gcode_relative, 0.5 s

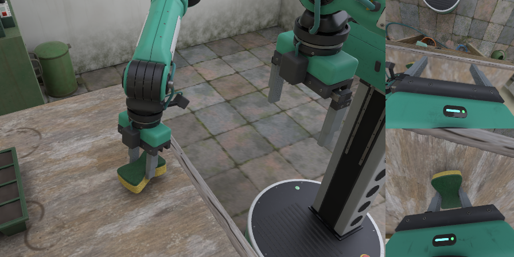R 726 -5 46, 16 6 -98, -35 94 0, 42. L 521 201 263, 0 0 -100, 0 100 0, 110. Camera 868 499 601, -35 -67 -65, -89 47 0

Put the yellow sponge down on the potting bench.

T1 G91 G1 X0.7 Y13.7 Z-23.5 A0.0 B0.0 C0.0 S39.1
T2 G91 G1 X-0.2 Y0.1 Z0.1
